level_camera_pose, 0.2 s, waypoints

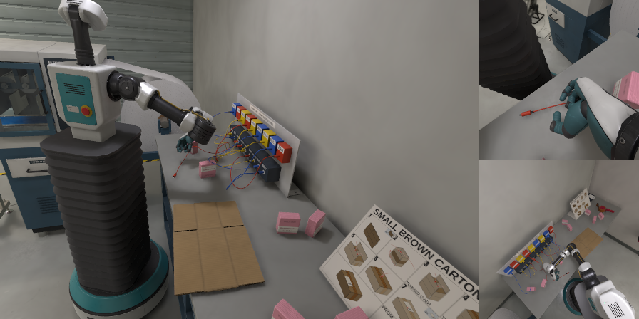R -249 679 1292, -7 78 -63, -79 34 52, 13, tips 17 27 107, 17 67 108, 7 43 74, -10 40 66, -22 39 59. Base. Camera 764, 4 47 88, 100 -9 0
R438670573493578437421534552013t500500500i500500500m500500500r500500500l500500500 B500500500

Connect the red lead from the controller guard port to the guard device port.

R437676558500577437406522527013r500500499
